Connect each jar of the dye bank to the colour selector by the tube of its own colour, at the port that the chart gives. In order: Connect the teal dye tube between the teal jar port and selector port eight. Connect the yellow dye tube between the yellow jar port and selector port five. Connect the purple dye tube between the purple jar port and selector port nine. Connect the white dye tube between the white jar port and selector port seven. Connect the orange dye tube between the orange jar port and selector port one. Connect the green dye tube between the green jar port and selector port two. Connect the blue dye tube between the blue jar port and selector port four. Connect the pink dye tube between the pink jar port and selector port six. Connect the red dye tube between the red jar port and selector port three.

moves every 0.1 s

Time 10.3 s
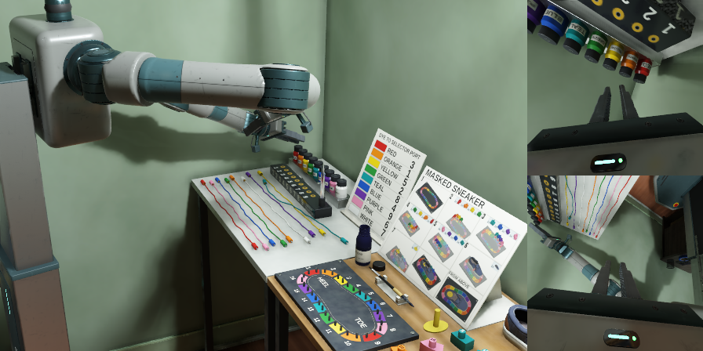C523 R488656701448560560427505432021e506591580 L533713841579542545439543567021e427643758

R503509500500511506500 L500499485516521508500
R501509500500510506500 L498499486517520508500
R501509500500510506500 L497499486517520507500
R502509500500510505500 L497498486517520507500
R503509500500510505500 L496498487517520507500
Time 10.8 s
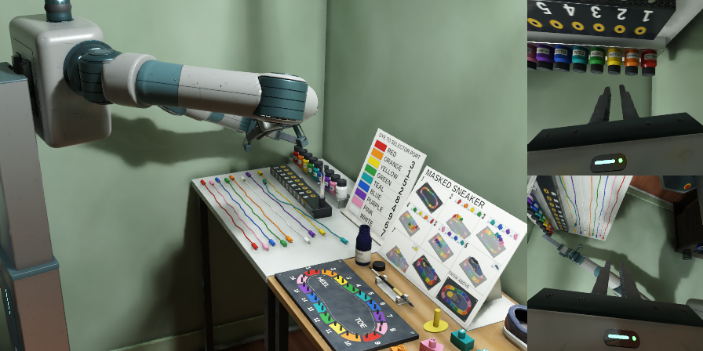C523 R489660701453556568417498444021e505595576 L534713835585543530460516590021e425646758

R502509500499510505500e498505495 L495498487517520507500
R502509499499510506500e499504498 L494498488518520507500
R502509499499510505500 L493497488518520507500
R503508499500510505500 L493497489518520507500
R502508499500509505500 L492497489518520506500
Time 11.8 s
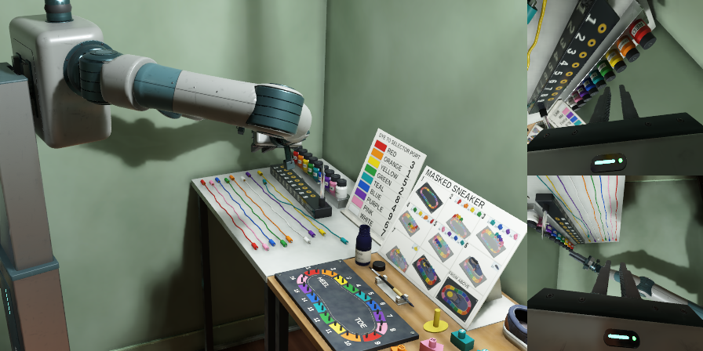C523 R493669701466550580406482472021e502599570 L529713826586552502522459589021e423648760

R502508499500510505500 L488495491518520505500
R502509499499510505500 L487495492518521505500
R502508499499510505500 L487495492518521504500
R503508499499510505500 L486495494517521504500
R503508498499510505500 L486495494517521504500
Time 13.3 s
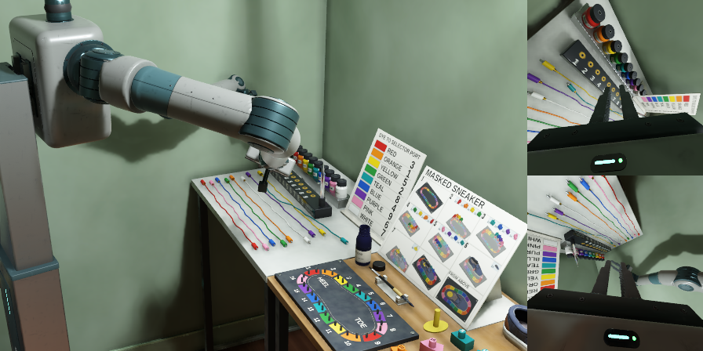C523 R499682698495548587410459517021e499605566 L512708818562576479574435482021e421649762

R504508496499511504500 L483497494515523504500
R504508496499511504500 L482498494515523504500
R504508496498512505500 L482498493514523505500
R504508496498511505500 L483499493513522505500
R502505497499508503500 L488499495509515504500
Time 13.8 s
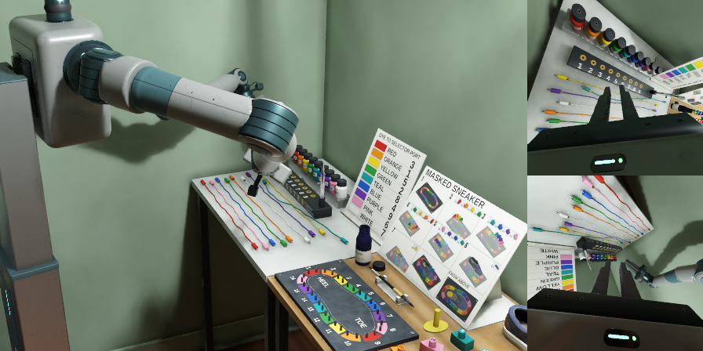C523 R502686696506550586418453533021e499606566 L505707815548585478565448444021e420650762

hold
hold
hold
hold
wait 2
R498498501 L497498500
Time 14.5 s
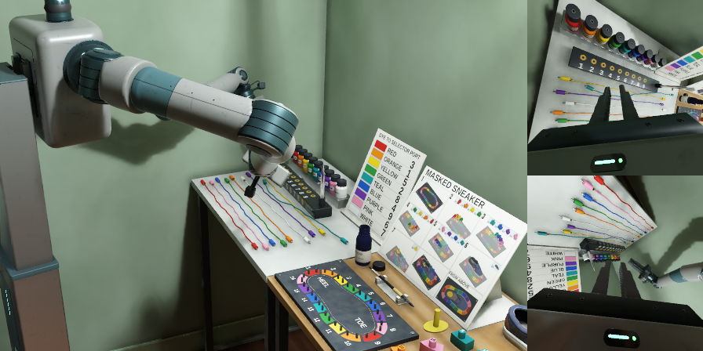C523 R502687695509550586420452536021e499607566 L503708814545586478562452438021e420651761

R497498501
R497498501
hold
hold
R501502499499504502500 L492499497505508502500
R503505496499508504500 L487500493509516504500
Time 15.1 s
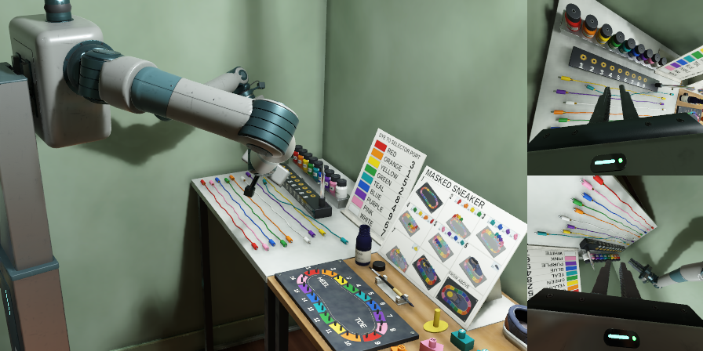C523 R502687695509551586420452537021e499607566 L503708814544587478561453436021e420651761

R504508494498512505500 L483501491512522505500
R504510493498513505500 L483502490513524506500
R504510493498513505500 L483502490513524506500
R505511493497513505500 L484502489513524507500
R505511492497514505500 L485503488512523507500
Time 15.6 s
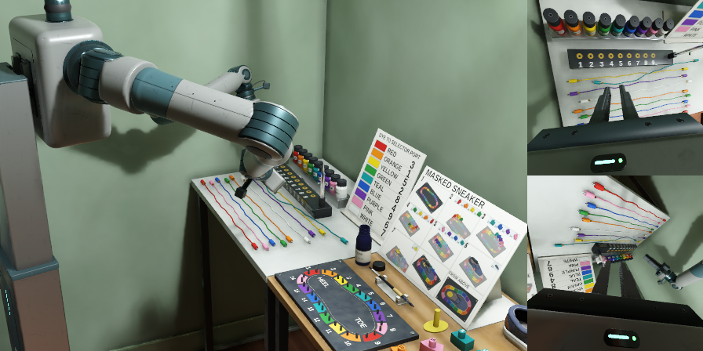C523 R505691692521554581433447552021e499608567 L496708810529594484536473411021e419655758

R505511491496514505500 L485504487512523508500
R505512489496515505500 L486504487512523508500
R505512489496515505500 L486503486512524508500
R505513488496515505500 L487504486512524508500
R505513487495515505500 L488504485511524508500
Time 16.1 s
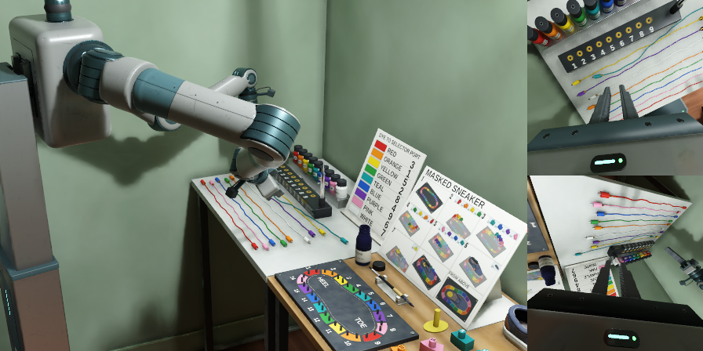C523 R508697688534561572451446569021e500611569 L490710804513599495503495400021e417660754

R504514486495515505500 L489506484511523508500e497509487
R504514486494515505500 L490505485511522508500
R503513487495514504500 L492505486510519506500
R502510489495512504500 L494503489508515505500
R501507492496509503500 L495503492505511504500
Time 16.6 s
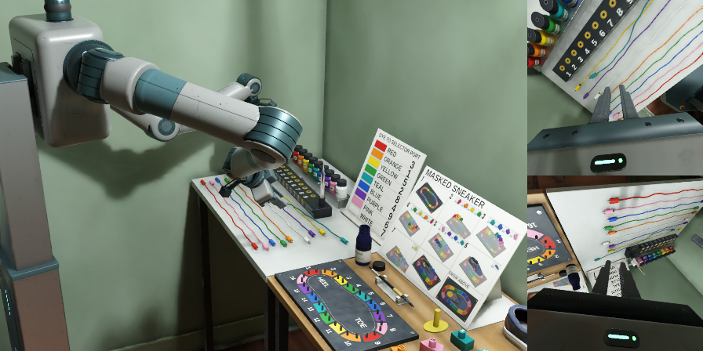C523 R510703682543569558472449581021e501613573 L487713797503600509471509405021e414665748

R500504496 L497501495503507503500
R499502498499503500500
L498500499
hold
L498499500
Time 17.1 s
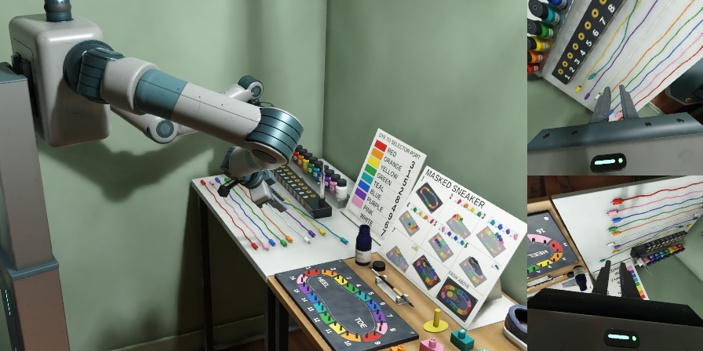C523 R511705680545571555477450584021e502614574 L486714796500599511465511407021e413666747

hold
hold
B505498505
B515493513
B526489521
L503502502500500500500 B535485528
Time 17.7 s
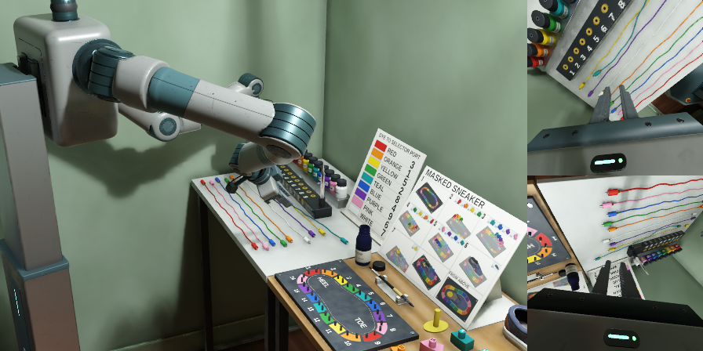C523 R517704688543570557473450582021e511614580 L487713803500599512470511405021e417666750

B542483535
B547481539
R498498500 B549480541
B549480542
B547481540
